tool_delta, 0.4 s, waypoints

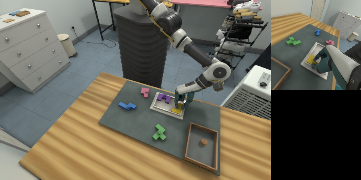R 201 520 337, -11 93 -34, -96 -1 30, 3, tips 15 34 124, 16 59 126, 7 45 63, -10 43 56, -22 42 51. Base. Camera 569, -3 76 65, 100 4 0

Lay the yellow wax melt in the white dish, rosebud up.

R500500501500501501511t500493500i499508499m500499503r500499503l500499502 B500500500
